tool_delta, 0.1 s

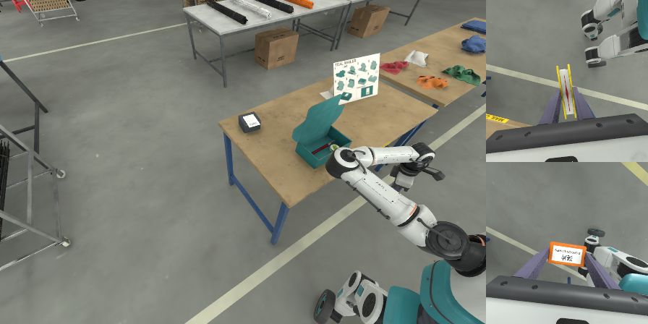R 1126 795 116, -11 99 7, -57 0 -82, 89. L 649 795 451, 11 99 -8, -57 0 -82, 29. Base. Camera 1721, -1 78 63, 100 1 0

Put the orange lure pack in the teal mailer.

R500500500500500500491 L500500500500500500472 B558504575
